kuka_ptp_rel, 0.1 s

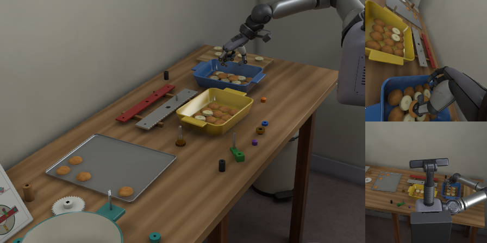R joints 124 75 54 119 -97 -48 21, 478 -204 92, 0 0 -100, 91 42 1, 22, tips 14 15 90, 14 63 92, 6 36 62, -8 34 55. Torso joints 748. Base. Camera 131 1431 822, 27 -83 -49, -95 -30 -3

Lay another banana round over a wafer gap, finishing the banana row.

PTP_REL {A1 1.02, A2 3.73, A3 0.04, A4 -1.54, A5 2.15, A6 -1.78, A7 -5.87}
GRIP(22.1)
